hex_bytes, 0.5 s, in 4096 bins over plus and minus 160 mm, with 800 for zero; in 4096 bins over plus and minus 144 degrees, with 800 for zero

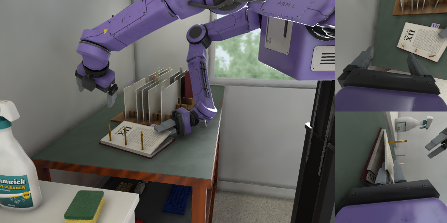R -35 394 889, -85 19 -50, -11 -98 -18, 18. L -223 228 809, -21 76 62, 87 44 -24, 94. Base. Camera 436, 0 34 94, 100 1 0

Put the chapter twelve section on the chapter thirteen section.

7C48395ED8267EE801D74800800800800800800000800800800
